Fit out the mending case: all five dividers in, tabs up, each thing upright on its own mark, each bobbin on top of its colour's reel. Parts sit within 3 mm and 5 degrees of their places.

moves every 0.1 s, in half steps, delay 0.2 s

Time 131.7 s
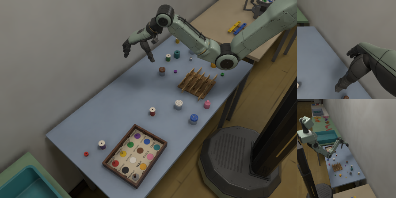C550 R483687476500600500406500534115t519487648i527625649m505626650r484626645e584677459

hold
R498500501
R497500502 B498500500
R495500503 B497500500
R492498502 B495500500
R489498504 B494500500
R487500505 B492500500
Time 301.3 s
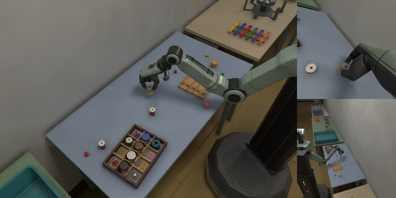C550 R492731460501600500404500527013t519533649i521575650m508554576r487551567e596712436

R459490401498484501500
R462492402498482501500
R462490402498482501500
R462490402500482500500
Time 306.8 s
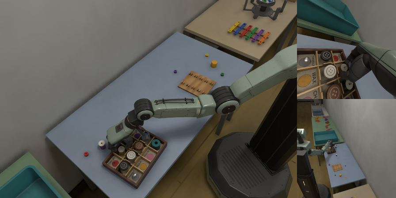C550 R461737381499600500402499479024t519526649i520585650m508553582r487550573e573691407

R543460556499502498500m499500503r500499505
R556478576499504498500m500500503r500499504
R563498584m500500503
R565510588501502497500
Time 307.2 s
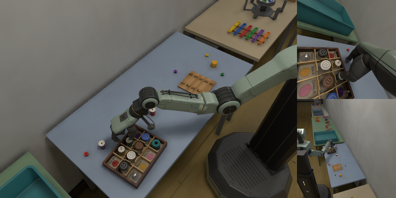C550 R469730391499600500402499480023t519528649i520585650m508553586r487549578e579699412

R566512587501504497500m500500502r500500501
R567510588m500499502
R566510589501502497500
R566510589501502497500
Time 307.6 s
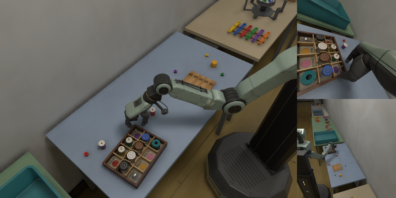C550 R483732410499600500402499482023t519528649i520585650m508553588r487549580e591710421

R565512588499504498500
R565512588
R566510587501502497500
R567510588501504497500
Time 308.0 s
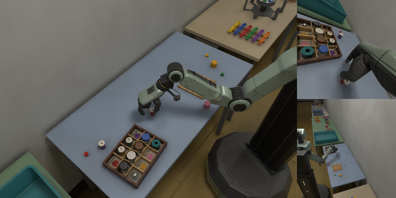C550 R497734430499600499401499484022t519528649i520585650m508552589r487549580e602717429

R566512589
R565510588502502499500
R565510588502504499500
R567510588
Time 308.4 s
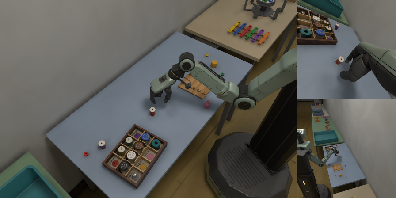C550 R511736449499600500401499486022t519528649i520585650m508552589r487549580e612721435

R565510588499502498500
R564510586499504498500
R565508588
R566508587501502497500
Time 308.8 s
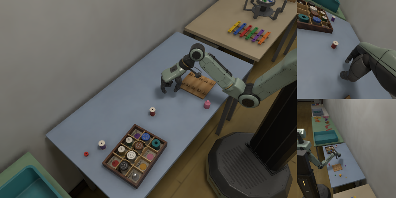C550 R526738468499600499401499489022t519528649i520585650m508552589r487549580e620724440

R564510586501504497500
R564510586502504499500
R566508587
R565508588502504499500
